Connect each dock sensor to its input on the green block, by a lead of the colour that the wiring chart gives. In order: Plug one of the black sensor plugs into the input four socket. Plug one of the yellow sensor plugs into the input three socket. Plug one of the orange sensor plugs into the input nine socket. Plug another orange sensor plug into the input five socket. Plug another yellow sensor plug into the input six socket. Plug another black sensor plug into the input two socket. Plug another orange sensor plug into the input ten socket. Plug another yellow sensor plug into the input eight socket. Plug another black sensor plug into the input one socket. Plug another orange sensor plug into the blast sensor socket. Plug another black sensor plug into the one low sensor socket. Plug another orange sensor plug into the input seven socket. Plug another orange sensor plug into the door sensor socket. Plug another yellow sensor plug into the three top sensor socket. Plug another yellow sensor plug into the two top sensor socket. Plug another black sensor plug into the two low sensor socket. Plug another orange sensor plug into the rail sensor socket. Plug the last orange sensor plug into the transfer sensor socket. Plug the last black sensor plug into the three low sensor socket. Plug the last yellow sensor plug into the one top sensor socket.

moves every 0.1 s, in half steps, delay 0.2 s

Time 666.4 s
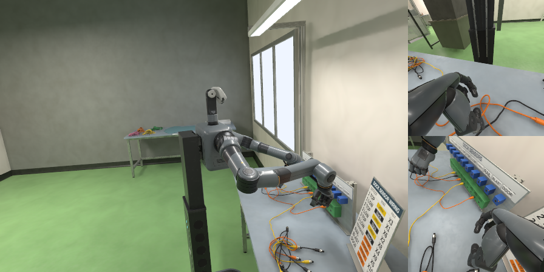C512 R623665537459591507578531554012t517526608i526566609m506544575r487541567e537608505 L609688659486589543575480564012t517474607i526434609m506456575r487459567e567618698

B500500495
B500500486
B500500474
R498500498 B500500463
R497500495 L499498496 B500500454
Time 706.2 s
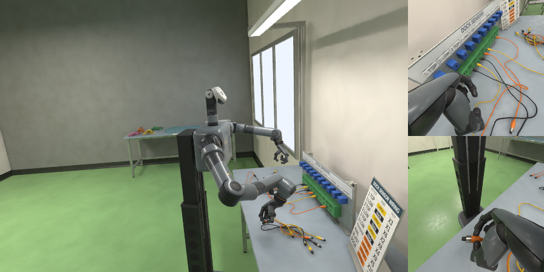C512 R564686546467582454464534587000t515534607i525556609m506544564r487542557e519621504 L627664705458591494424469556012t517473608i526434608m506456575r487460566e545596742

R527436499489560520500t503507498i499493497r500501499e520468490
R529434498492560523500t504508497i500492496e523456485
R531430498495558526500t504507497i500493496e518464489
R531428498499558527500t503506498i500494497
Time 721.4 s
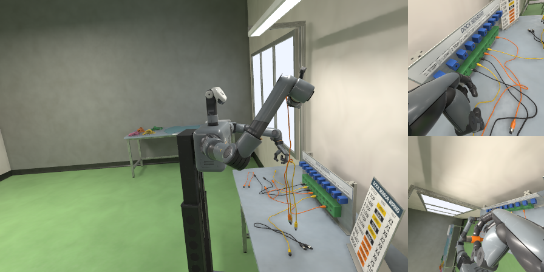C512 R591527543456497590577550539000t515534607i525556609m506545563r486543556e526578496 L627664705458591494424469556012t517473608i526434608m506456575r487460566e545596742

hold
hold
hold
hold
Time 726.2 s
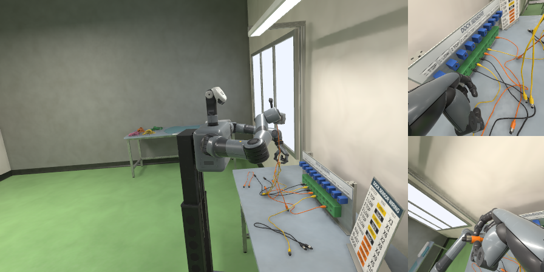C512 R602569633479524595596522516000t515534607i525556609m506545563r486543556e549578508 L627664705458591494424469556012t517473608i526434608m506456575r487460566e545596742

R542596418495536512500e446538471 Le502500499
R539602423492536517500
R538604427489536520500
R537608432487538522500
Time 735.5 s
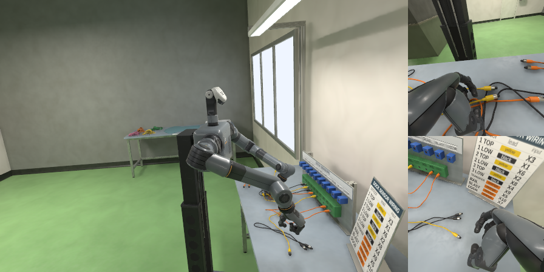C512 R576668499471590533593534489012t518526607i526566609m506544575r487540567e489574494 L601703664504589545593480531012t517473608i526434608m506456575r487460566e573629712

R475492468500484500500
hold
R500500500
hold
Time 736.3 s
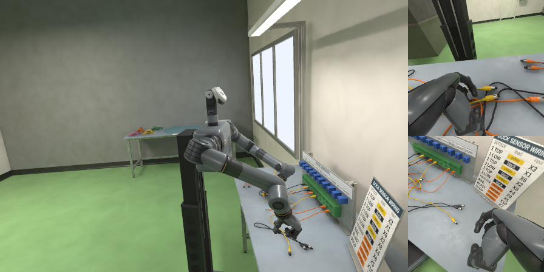C512 R567664487467591526594532510012t518526607i526566609m506544575r487540567e488569495 L601703664504589545593480530012t517473608i526434608m506456575r487460566e573629712

L456500500500526500500e506480513
L458500499500522500500e501486510
L461500500501516502500
L475500501500508500500
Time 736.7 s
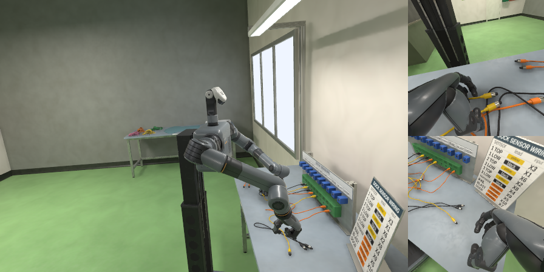C512 R567664487467591526594532510012t518526607i526566609m506544575r487540567e488569495 L593703664513589544597480513012t517473608i526434608m506456575r487460566e573626714

L490500501500502500500
hold
hold
L501514525500498500500
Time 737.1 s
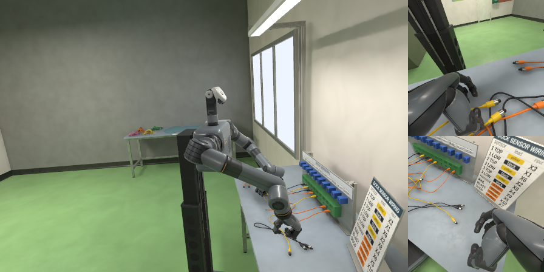C512 R567665487467591526594532510012t518526607i526566609m506544575r487540567e488569495 L587703664516589543598480506012t517473608i526434608m506456575r487460566e571626716

L498528546500496500500
L497534549
L497534536500498500500
L499530519
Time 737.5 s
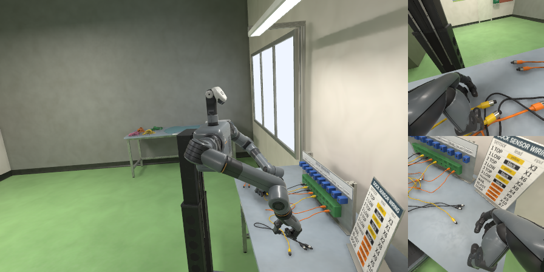C512 R567665486467591526594532510012t518526607i526566609m506544575r487540567e488569495 L587706668515589543598480507012t517473608i526434608m506456575r487460566e570625718

L499524504
L500514492
L501508487
Lt498502501
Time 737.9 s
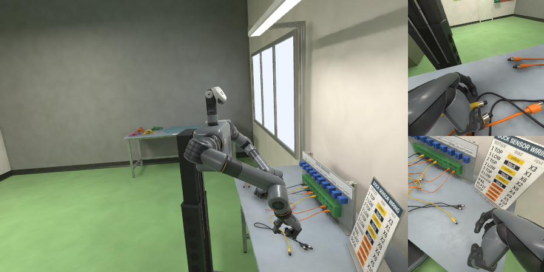C512 R567664487467591526594532510012t518526607i526566609m506544575r487540567e488569495 L587712673515589543598480508011t518472607i526434608m506456575r487460566e568625719

L504506499
hold
Lt497502501
hold
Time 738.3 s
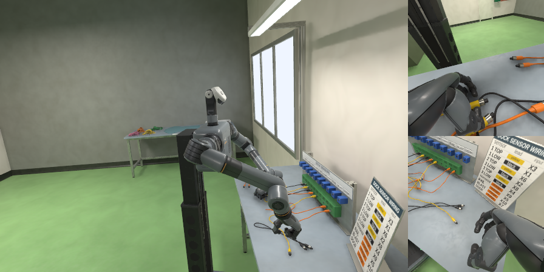C512 R567664487467591526594532510012t518526607i526566609m506544575r487540567e488569495 L586712672515589543597479508011t519473607i526434608m506456575r487460566e568626718

hold
Lt497502501
hold
hold
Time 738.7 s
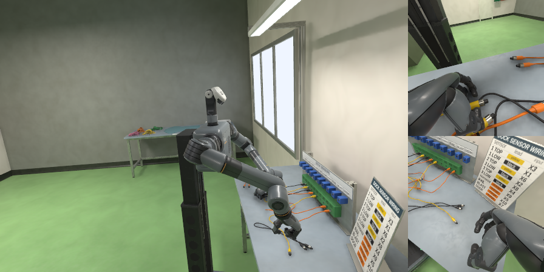C512 R567665486467591526594532510012t518526607i526566609m506544575r487540567e488569495 L586712671516589543597479508012t518473607i526434608m506456575r487460566e568626718

hold
hold
hold
hold
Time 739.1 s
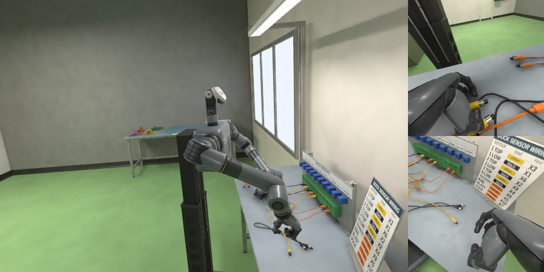C512 R567664486467591526594532510012t518526607i526566609m506544575r487540567e488569495 L586712671516589543597479508013t517474608i526434608m506456575r487460566e568626718

hold
hold
Lt498501500
hold
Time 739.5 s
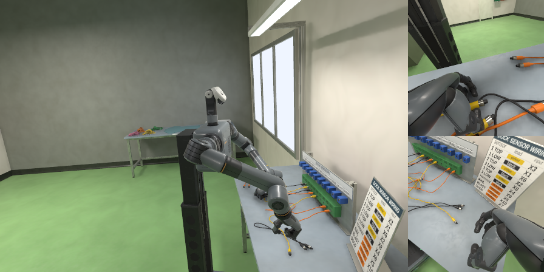C512 R567664486467591526594532510012t518526607i526566609m506544575r487540567e488569495 L586712671516589543597479508013t517474608i526434608m506456575r487460566e568626718

hold
hold
Lt498500501
hold
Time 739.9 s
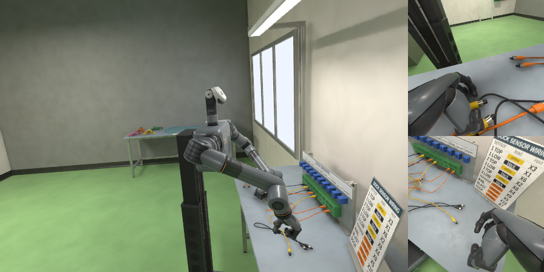C512 R567664486467591526594532510012t518526607i526566609m506544575r487540567e488569495 L586712671516589543597479508013t517474608i526434608m506456575r487460566e568626718

hold
hold
Lt499501500
hold
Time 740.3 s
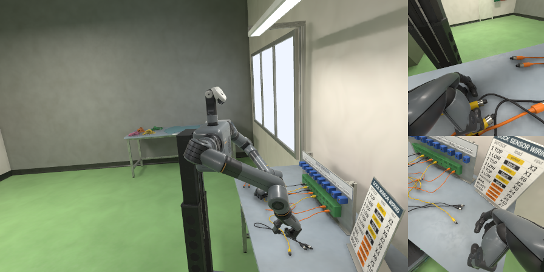C512 R567664486467591526594532510012t518526607i526566609m506544575r487540567e488569495 L586712671516589543597479508012t517473608i526434608m506456575r487460566e568626718

hold
Lt499501500
Li500500501
L503500497t500495500i500504501
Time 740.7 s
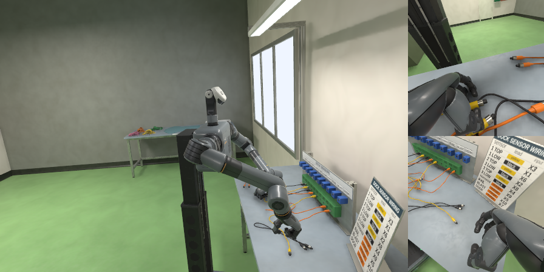C512 R567664486467591526594532510012t518526607i526566609m506544575r487540567e488569495 L586712671515589543597479508012t517474608i526434608m506456575r487460566e568626718

L506494492501504502500
L506492490501506502500i500505500
Li500506500
L499500498i500506500
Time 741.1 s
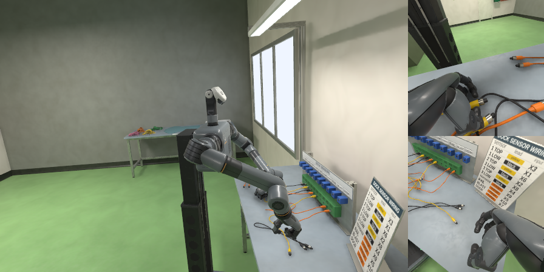C512 R567664487467591526594532510012t518526607i526566609m506544575r487540567e488569495 L587712671516589543598479507008t517470608i525437609m506456575r487460566e569626718

Lt500499500i500506500
Lt500497500i500501500
Lt500499499i500502498
Lt501495497i500506496m500500498r500500498
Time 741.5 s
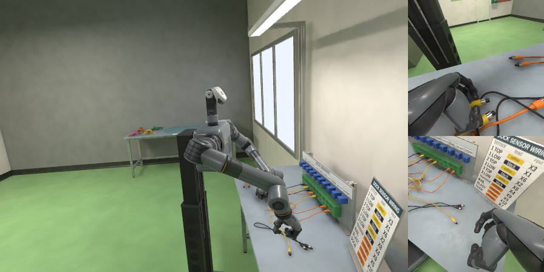C512 R567664486467591526594532510012t518526607i526566609m506544575r487540567e488569495 L587711670516589543598480505003t517469608i525443610m506456575r487460566e569627717

Lt501491495i499511494m500500497r500500497
L500488500498500499500t502489495i499511494m500500497r500500497
L498464499t502488495i499512493m500500497r500500497
L496442495498488494500t502491497i499509495m500500497r500500497
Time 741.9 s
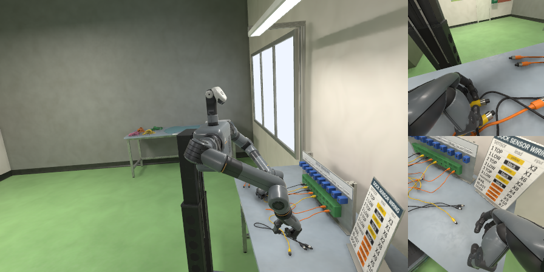C512 R567664487467591526594532510012t518526607i526566609m506544575r487540567e488569495 L587712670516589543598480505001t517468607i525444609m506456573r487460565e569627717

L496426486504470491500t501493497i499508496m500500497r500500497
L496434485504466491500t502492497i500509495m500500497r500500497
L497466490503480495500t502490496i499510494m500500497
L499492498t502489495i499511493m500500497r500499498
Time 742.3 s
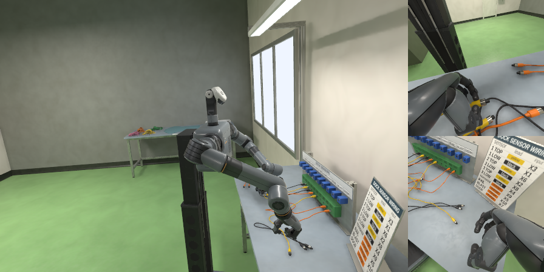C512 R567664487467591526594532510012t518526607i526566609m506544575r487540567e488569495 L587700669515588544596476516001t517467607i525444609m506456569r487460561e569622721

Lt502490495m500500497r500499498
Lt502494497i500507496m500500497
Lt502495498i500506497m500499498r500499499
hold
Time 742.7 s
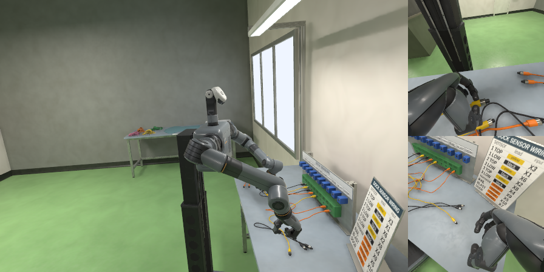C512 R567664487467591526594532510012t518526607i526566609m506544575r487540567e488569495 L587695667513587547593473524001t517467607i525444609m506456565r487459558e568621722

Lr500499499
Lr500499499
hold
hold
